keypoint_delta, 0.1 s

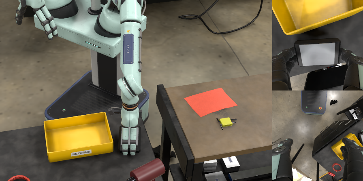R -404 1053 1579, 0 100 0, 85 0 -53, 152, tips 0 -92 177, 15 90 178, -15 90 178. L -9 1379 1266, -1 100 0, 2 0 100, 134, tips 0 79 177, 15 -77 179, -15 -77 178. Camera 1405, 1 66 75, 100 -1 0

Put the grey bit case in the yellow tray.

L500497500500501485500500515t500464502i500529502m500530502
